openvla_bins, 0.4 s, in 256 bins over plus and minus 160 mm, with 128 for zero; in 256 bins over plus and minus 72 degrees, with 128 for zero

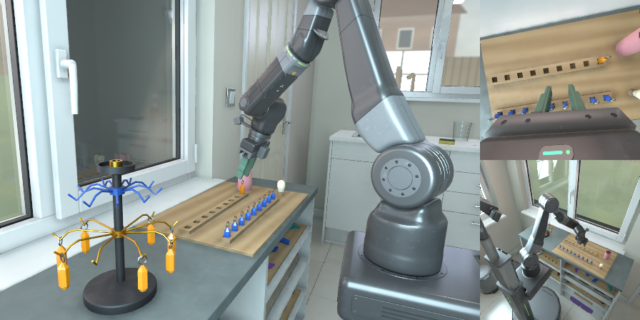R 10 43 1057, -35 87 35, 49 -15 86, 32. Base. Camera 381, 3 -98 -19

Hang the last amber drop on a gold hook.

143 126 202 128 123 128 75 128 128 128
